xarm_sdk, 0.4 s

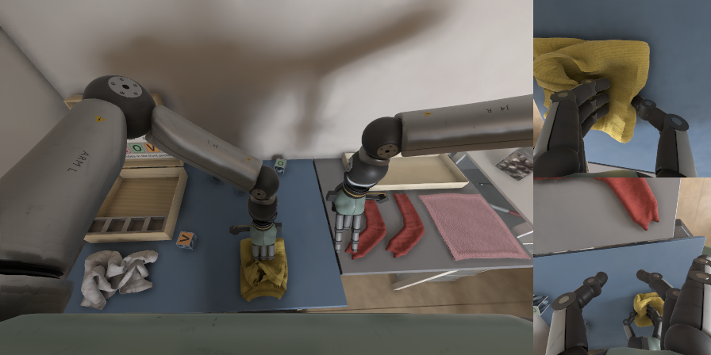R 408 -216 951, -1 0 -100, -100 0 1, 42, tips 0 -31 145, 23 99 132, 0 29 146, -23 101 131. L 356 10 844, -11 1 -99, 99 3 -11, 30, tips 0 22 142, 23 -26 146, 0 -26 145, -23 -26 145. Base. Head 0 52. Camera 130 -2 1507, 61 0 -79, 0 -100 0
right.set_servo_cartesian([408.5, -216.5, 950.6, 179.6, -0.1, -90.0])
right.set_gripper_position(284)
right.move_thumb(0.0, -31.0, 144.9)
right.move_index(23.0, 99.3, 132.1)
right.move_middle(0.0, 28.8, 146.3)
right.move_ring(-23.0, 100.9, 130.8)
left.set_servo_cartesian([356.3, 9.8, 844.3, -173.9, -0.5, 91.5])
left.set_gripper_position(203)
left.move_thumb(0.0, 21.6, 142.3)
left.move_index(23.0, -25.7, 145.6)
left.move_middle(0.0, -26.2, 145.3)
left.move_ring(-23.0, -26.5, 145.3)
base.move(0.0, 0.0, 0.0)
head.move(0.0, 52.1)

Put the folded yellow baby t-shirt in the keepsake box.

right.set_servo_cartesian([408.7, -216.6, 950.4, 179.6, -0.1, -90.0])
right.set_gripper_position(283)
right.move_thumb(0.0, -30.2, 144.4)
right.move_index(23.0, 102.2, 129.3)
right.move_middle(0.0, 29.2, 146.4)
right.move_ring(-23.0, 103.1, 128.6)
left.set_servo_cartesian([353.3, 9.6, 843.7, -172.1, -0.5, 91.4])
left.set_gripper_position(107)
left.move_thumb(0.0, 13.8, 141.8)
left.move_index(23.0, -18.4, 145.5)
left.move_middle(0.0, -18.7, 145.2)
left.move_ring(-23.0, -18.9, 145.3)
head.move(0.0, 52.2)
